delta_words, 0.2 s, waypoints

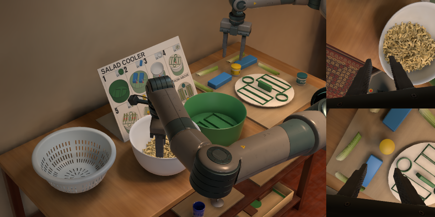R 329 1032 1827, 1 100 0, 94 0 -35, 64. L 8 984 1137, 2 99 17, 12 -17 98, 42. Base. Camera 1172, 1 59 81, 100 -2 0

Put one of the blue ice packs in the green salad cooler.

R left 34 down 27 near 23 cw 16 L right 0 tipaway 0 B500500500
